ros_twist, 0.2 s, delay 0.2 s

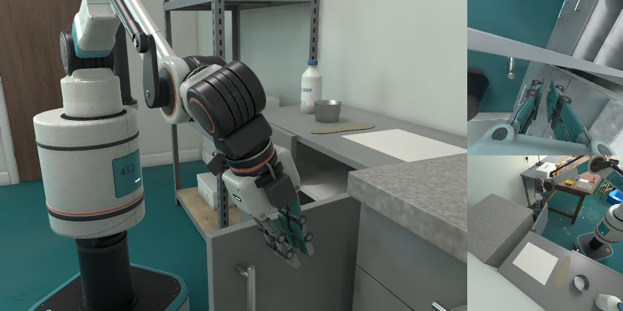R 746 -393 133, 24 35 -90, 51 75 43, 14. Camera 891 -923 443, -39 87 -30, 91 40 -2

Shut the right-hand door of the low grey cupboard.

twist: {linear: {x: -0.123, y: 0.075, z: 0.002}, angular: {x: -0.01, y: 0.01, z: -0.13}}
gripper: {position: 0.014}
